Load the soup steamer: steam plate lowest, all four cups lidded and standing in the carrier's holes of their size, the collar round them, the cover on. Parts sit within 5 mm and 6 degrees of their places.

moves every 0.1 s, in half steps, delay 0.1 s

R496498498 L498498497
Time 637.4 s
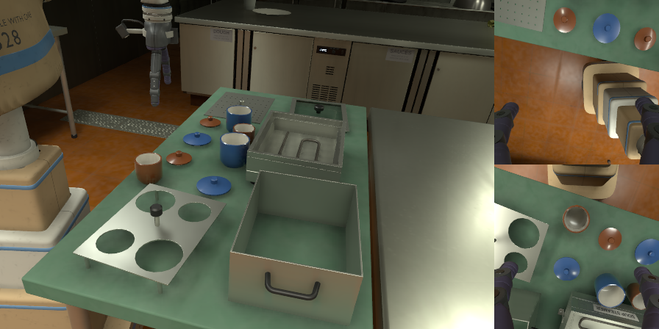C530 R455578461500600500500500600126t500426646i500574647e420497418 L440563544500600500499500400126t500575646i500426647e398484578

R496498498 B502501494
B508502480
L499496498 B516503463
B522504449
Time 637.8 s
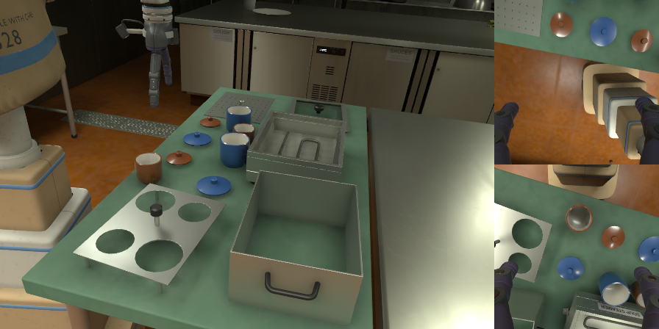C530 R456578457500600500504500600126t500426646i500574647e420497417 L445563541500600500495500400126t500575646i500426647e402484577

B525504442
B524504443
B521504451
B515503465
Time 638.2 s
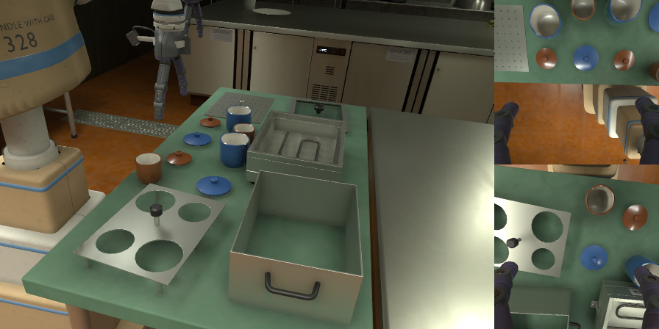C530 R464578441500600500521500598126t500426646i500574647e421497408 L467563526499600500479500402126t500575646i500426647e429484569

B507501483
hold
hold
hold
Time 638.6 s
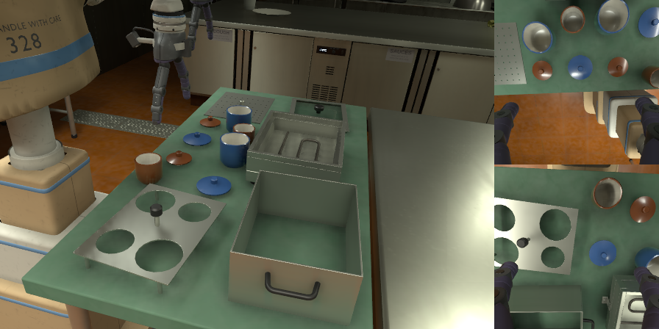C530 R465578437500600500526500597126t500426646i500574647e420497404 L471562521500600500474500403126t500575646i500426647e439484565

hold
hold
hold
hold
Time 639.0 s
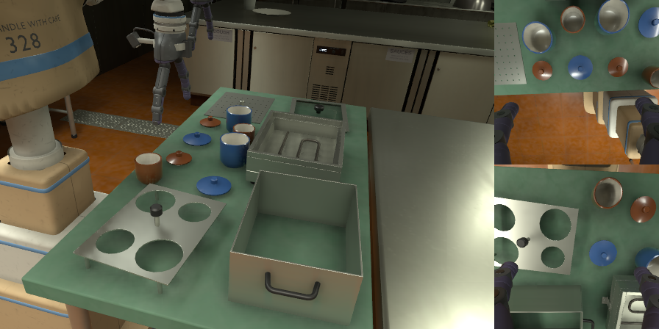C530 R465578437500600500525500597126t500426646i500574647e421497405 L472563521500600500474500403126t500575646i500426647e439484565

R489504471t500504500i500496500 L505512524t500496500i500505500
R484512440500496500500t500512500i500488500 L518526551499498496500t500488500i500512500
R483516419501480504500t500512500 L526538570499494491500t500488500i500512500
R481518412501462509500t500510499i500490499 L530546582497490485500t500490500i500511500
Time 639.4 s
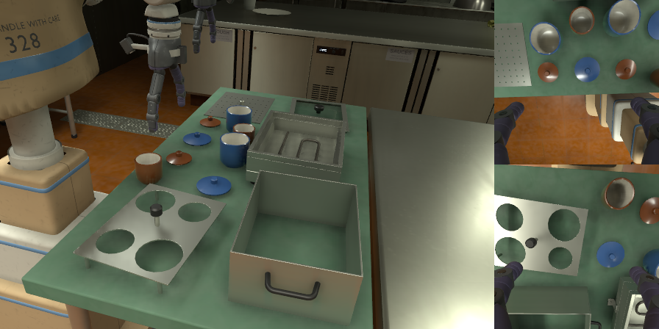C530 R463580428500600500522500598115t500434647i500565647e421497398 L475567529502600499476500403115t500566646i500435647e439486569

R481516422501446512500t500507500i500490500 L529548588496488481500t500493500i500511500
R484514437499436513500t500505500i500489500 L529546588498488480500t500495500i500511500
R486514446496432515500t500505500i500488500 L529548588498486477500t500495500i500511500
R490512455495432514500t500506500i500489500 L529548588500484476500t500494500i500511500
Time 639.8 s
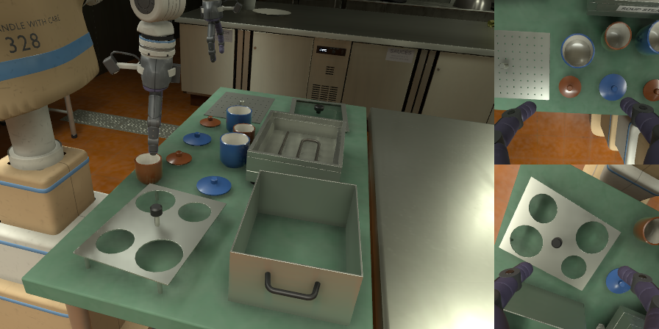C530 R460584413491600498480500598093t500443646i500553647e419497388 L482578548515599497484499401092t500557646i500448647e435498585

R491512460492430513500t500507500i500488500 L530548589500484473500t500493500i500511500e465586560
R491512467492432513500t500508500i500489500 L529546585500484473500t500492500i500511500e461598555
R493510473491432511500t500508500i500495500e509508536 L529550585500484473500t500492500i500512500e457598546
R494510477489432508500t500508500i500496500e507510530 L528554583501484474500t500492500i500505500e453584534
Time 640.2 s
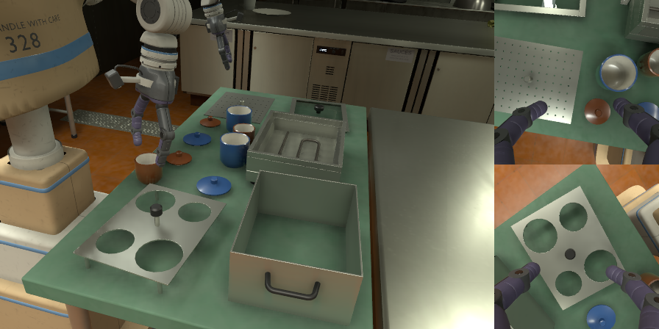C530 R459587404484598486434500575071t500452646i500539647e420496394 L490590567533594498496499400071t500548646i500461647e427517599

R493512480486430508500t500508500e506510528 L530560582503484473500t500492500i500505500
R494510485487434507500t500497500e504504522 L528562576503484473500t500492500i500503500
R495510489486434505500t500505499i500487498e500498520 L524568571502484476500t500499499i500505499e461532514
R494512492485430503500t500504500i500499500e499500513 L521578566504486478500t500489498i500519496e474516509
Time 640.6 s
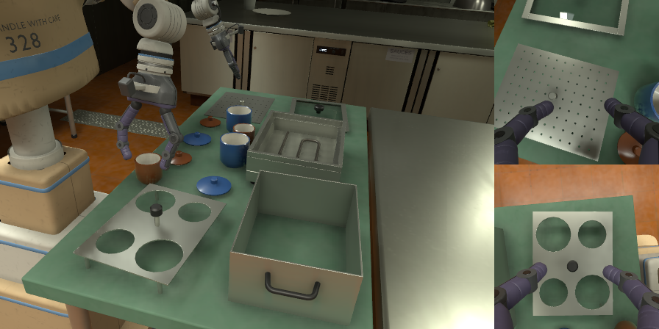C530 R458590400490595470405500532064t500457646i500537647e421497398 L497604585549587503508499400055t500538646i500467647e416533605

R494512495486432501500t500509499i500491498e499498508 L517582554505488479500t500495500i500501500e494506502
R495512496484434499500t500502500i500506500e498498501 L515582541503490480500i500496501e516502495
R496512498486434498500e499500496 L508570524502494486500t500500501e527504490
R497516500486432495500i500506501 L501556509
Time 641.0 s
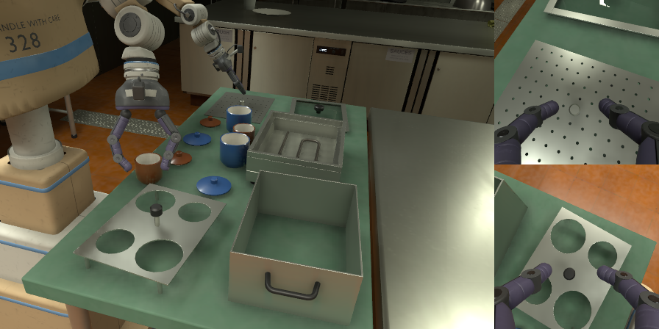C530 R458593399508591458402500480052t500464646i500532646e420496399 L501623596559580510516501401046t500533646i500471647e414535606

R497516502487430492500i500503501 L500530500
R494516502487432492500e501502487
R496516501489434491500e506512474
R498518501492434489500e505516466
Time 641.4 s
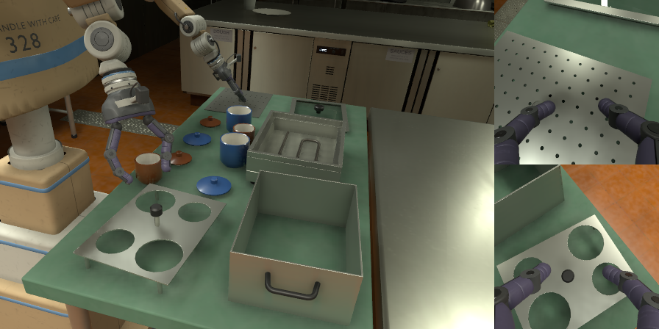C530 R459597400534585461425500434058t500463646i500537647e420496397 L502629597560579511517500401048t500533646i500468647e418536604

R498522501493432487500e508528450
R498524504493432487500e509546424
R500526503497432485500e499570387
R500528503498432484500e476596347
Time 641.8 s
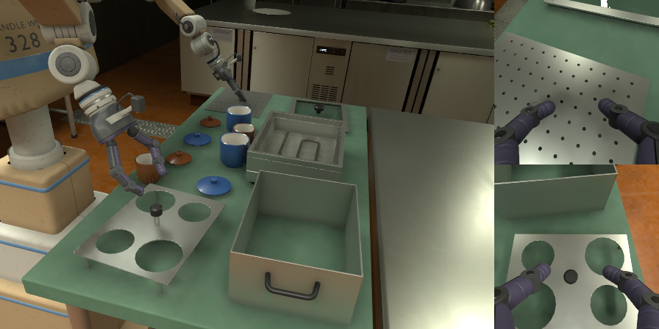C530 R459602402557580480468500405058t500463646i500537647e421502385 L502629597560579510517500401048t500533646i500468647e418536604

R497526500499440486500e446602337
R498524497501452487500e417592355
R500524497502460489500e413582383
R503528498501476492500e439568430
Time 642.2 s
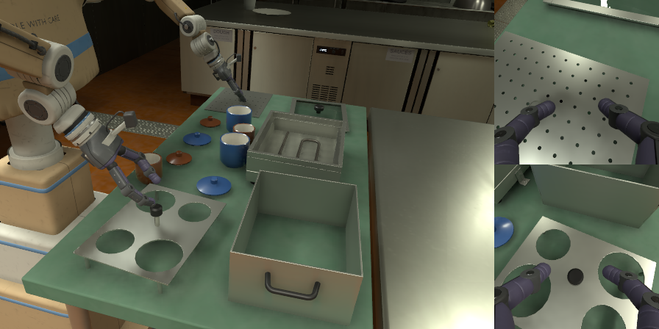C530 R459608402567574506509500400058t500463646i500537647e411522354 L502628597560579510517500401048t500533646i500468647e418536604

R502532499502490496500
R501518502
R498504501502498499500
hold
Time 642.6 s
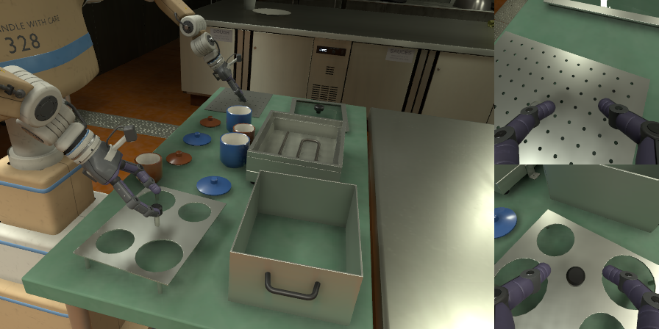C530 R460614403568572511516500401058t500463646i500537647e403532345 L502629597560579510517500401048t500533646i500468647e418536604

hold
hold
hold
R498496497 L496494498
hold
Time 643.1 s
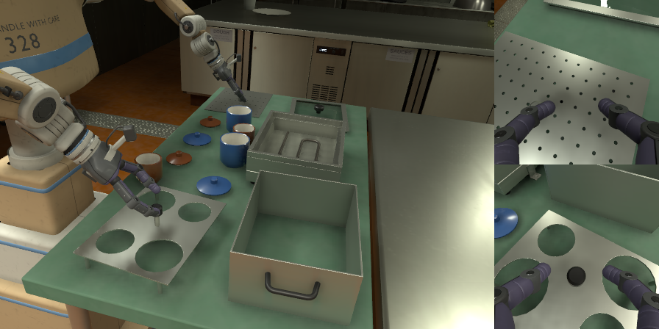C530 R460614403568572512517500401058t500463646i500537647e403532344 L502628597560579510517500401048t500533646i500468647e418536604

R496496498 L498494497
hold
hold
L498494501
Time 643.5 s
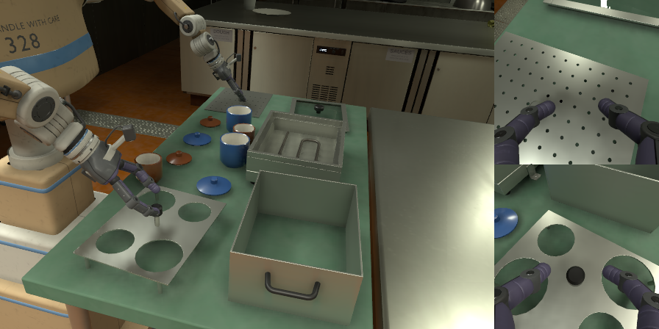C530 R460613402568572512517500401058t500463646i500537647e402532344 L502628597560579510517500401048t500533646i500468647e418536604

L497482510
L494472522
L491484541
L491502556
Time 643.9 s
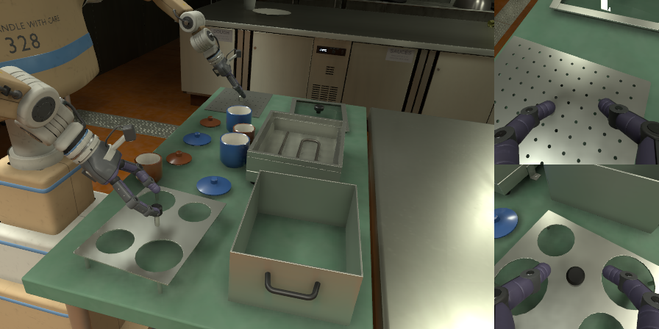C530 R460613402568572512517500401058t500463646i500537647e402532344 L501625600561579510517500401048t500533646i500468647e415536605

L492512550
L496510532
L496504515
hold
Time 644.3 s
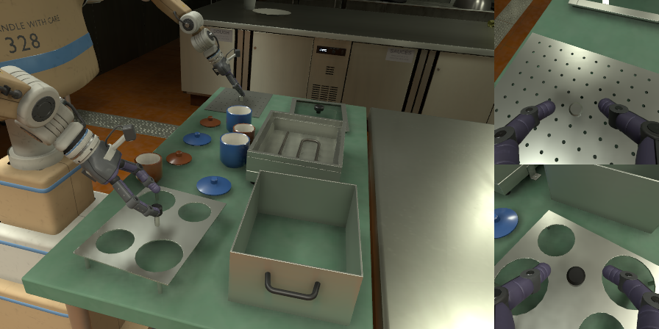C530 R460613403568572512517500401058t500463646i500537647e402532344 L500628610560579510516500401048t500533646i500468647e414536606

hold
hold
L497512500t500494500i500506500
L497528500t500488500i500512500
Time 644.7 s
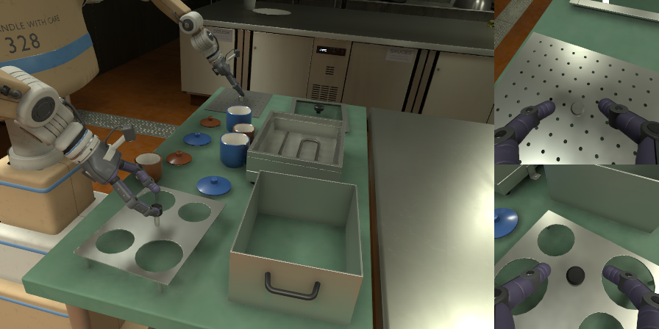C530 R460613402568572512517500401058t500463646i500537647e402532344 L500629610561579510517500401046t500531646i500469647e415536605

L497530500t500487500i500512500
L496522498t500487500i500513500
L496510498t500496499i500504499
Lt500492497i500513496
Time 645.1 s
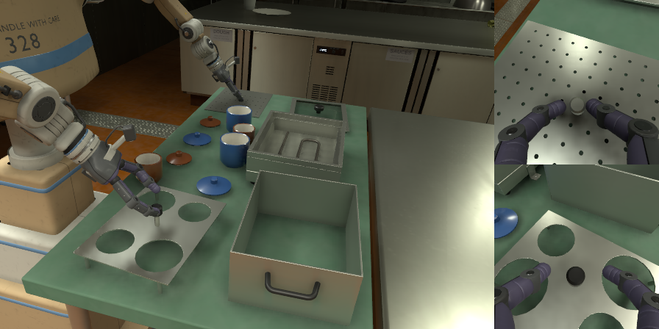C530 R460613403568572512517500401058t500463646i500537647e402532344 L500635610560579510516500401019t500517646i500482647e419537604

Lt500484493i500524489
Lt500475487i500534480
Lt500474486i500534479
Lt500474486
hold
L499494498
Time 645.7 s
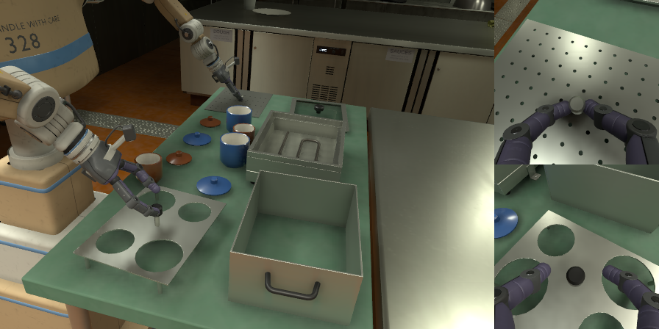C530 R460613403568572512517500401058t500463646i500537647e402532344 L500635610560579510517500401010t500514645i500487645e419537604

L499484498t500475487
L499468496
L501442487
L506418474
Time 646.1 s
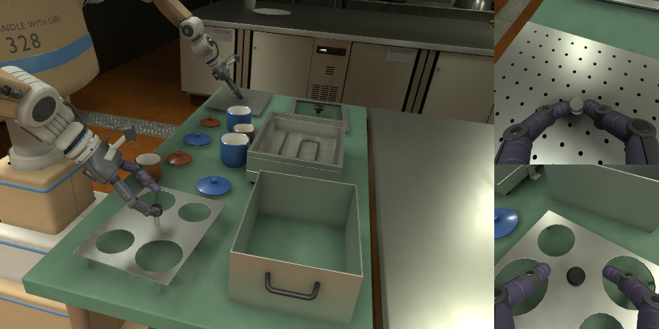C530 R460613403568572512517500401058t500463646i500537647e402532344 L500629609560579511517500401010t500514645i500487645e415536606

L513412453
L520418436
L527430418
L531440406
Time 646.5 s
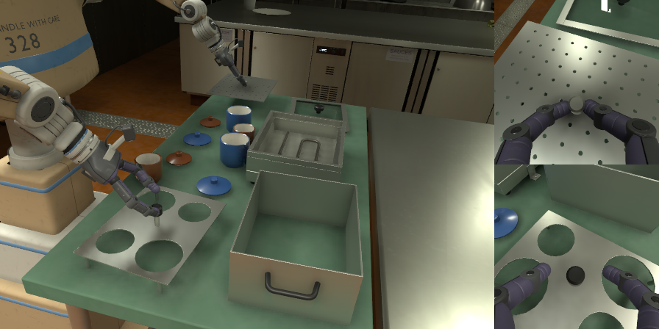C530 R460613402568572512517500401058t500463646i500537647e402532344 L504615599560579511517500401010t500514645i500487645e412535606

L531454403
L533462399
L532472400
L532474395
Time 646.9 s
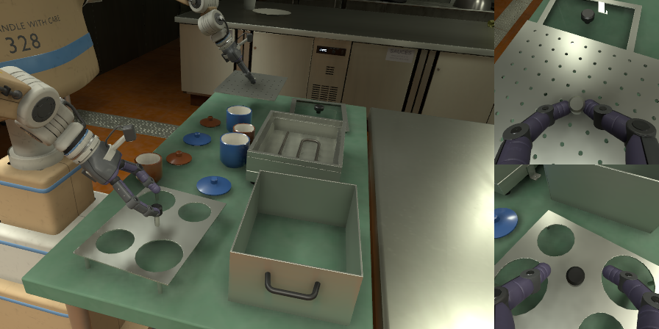C530 R460613402568572512517500401058t500463646i500537647e402532344 L511606578560579511517500401010t500514645i500487645e424533602

L530478399
L530480399
L530486399
L531488396
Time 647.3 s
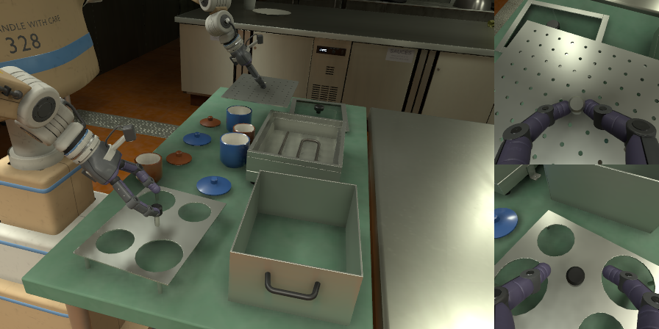C530 R460613402568572512517500401058t500463646i500537647e402532344 L520603553560579510517500401010t500514645i500487645e445529586

L530488399
L530486399
L531486396
L529488400
